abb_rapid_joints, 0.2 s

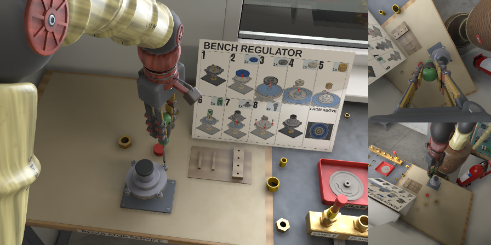R joints 13 -2 32 106 0 44 -70, 483 -102 259, 1 0 -100, -84 55 -1, 30. Torso joints 253. Camera -37 -179 950, 61 4 -79, 7 -100 1
MoveAbsJ [12.9,-2.3,31.5,105.7,0.0,44.4,-69.6], vmax, fine, tool0;
g_MoveTo 30.5;
Set_torso [253.3];

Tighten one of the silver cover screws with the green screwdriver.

MoveAbsJ [12.8,-2.0,31.6,105.5,0.4,44.4,-101.3], vmax, fine, tool0;
g_MoveTo 21.3;
